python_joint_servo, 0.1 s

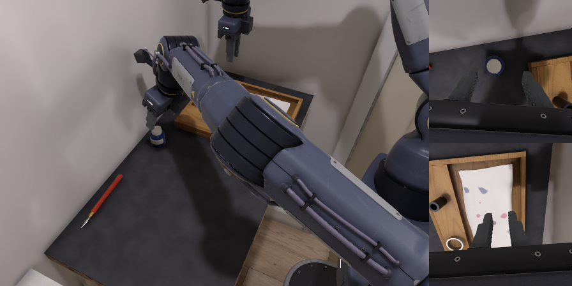R joints 11 37 -2 68 -19 71 -3, 558 -368 151, 0 0 -100, -6 -100 0, 22. L joints -20 74 28 45 -55 63 31, 655 -118 96, 33 -10 -94, -32 -95 0, 64. Torso joints 462. Base. Camera 313 424 667, 24 -65 -73, -93 -36 1
right.servo_j([0.189, 0.644, -0.039, 1.184, -0.338, 1.245, -0.057])
right.gripper.move(0.022)
left.servo_j([-0.356, 1.291, 0.487, 0.779, -0.963, 1.093, 0.537])
left.gripper.move(0.064)
torso.move(0.462)
base.move(0.000, 0.000, 0.000)

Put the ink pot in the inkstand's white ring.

right.servo_j([0.189, 0.643, -0.038, 1.186, -0.338, 1.245, -0.058])
left.servo_j([-0.361, 1.357, 0.500, 0.624, -0.934, 1.171, 0.436])
left.gripper.move(0.067)
